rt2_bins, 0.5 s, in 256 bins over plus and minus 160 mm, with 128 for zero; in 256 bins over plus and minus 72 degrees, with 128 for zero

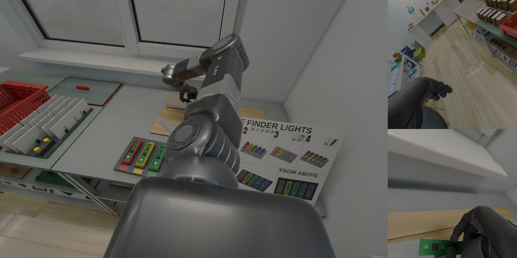R 141 -779 66, 1 -1 -100, -69 -72 0, 2, tips 18 34 106, 18 57 109, 7 43 68, -10 41 61, -22 40 55. L 516 140 524, 0 0 -100, -100 0 0, 96, tips 15 12 123, 21 -106 124, 4 -106 125, -13 -107 122, -28 -104 102. Base. Head -81 47. Camera 22 -81 601, 7 -67 -74, -99 -15 4

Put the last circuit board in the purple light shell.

0 111 234 128 129 129 79 255 128 131 127 129 126 127 128 129 124 128 129 125 128 130 126 128 128 128 128 128 128 0 128 128 128 128 128 128 128 128 128 128 128 128 128 128 128 128 128 128 128 128
